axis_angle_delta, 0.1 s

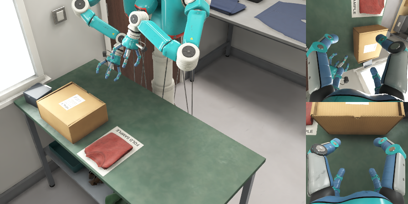R 376 -47 154, 65 6 -76, -47 -75 -46, 89, tips 0 -51 123, 52 0 123, 0 51 123, -51 0 123. L 387 150 349, 39 -11 -92, 63 76 17, 100, tips 0 57 123, 57 0 123, 0 -57 123, -56 0 123. Base. Camera 1192 1290 1257, -50 -58 -64, -74 67 -3

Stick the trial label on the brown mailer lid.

done
